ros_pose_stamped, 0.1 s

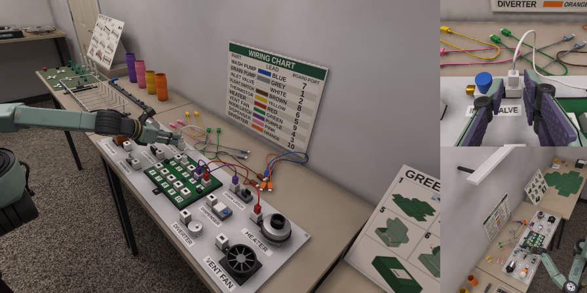R 733 141 936, 86 -5 -52, -5 -100 1, 26. Base. Camera 314 -561 1450, 57 60 -57, 74 -67 3
pose: {position: {x: 0.7328, y: 0.1410, z: 0.9360}, orientation: {x: 0.870, y: -0.017, z: 0.492, w: 0.017}}
gripper: {position: 0.0262}
base: {forward: 0.0000, left: 0.0000, turn_left: 0.000}

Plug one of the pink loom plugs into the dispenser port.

pose: {position: {x: 0.7132, y: 0.1428, z: 0.9678}, orientation: {x: 0.885, y: -0.055, z: 0.463, w: 0.001}}
gripper: {position: 0.0302}
base: {forward: -0.0001, left: 0.0000, turn_left: 0.000}
